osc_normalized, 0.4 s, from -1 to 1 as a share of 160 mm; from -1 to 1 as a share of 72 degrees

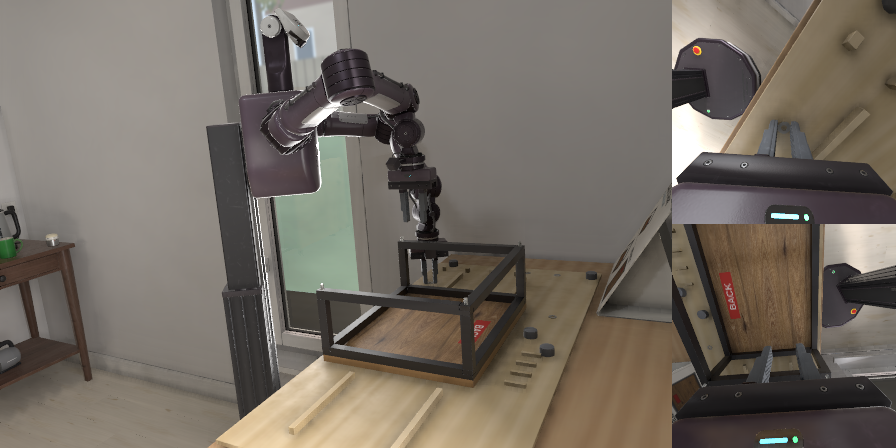R 367 -227 273, 0 0 -100, -85 52 0, 34. L 436 37 21, 0 0 -100, 100 -3 0, 17. Base. Camera 182 -1595 564, -1 98 -21, 100 -1 -9

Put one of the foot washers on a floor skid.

[0.012, -0.023, 0.001, 0.000, 0.000, 0.000, 0.39, 0.000, -0.002, 0.021, 0.001, 0.000, 0.003, 0.71, 0.000, 0.000, 0.000]
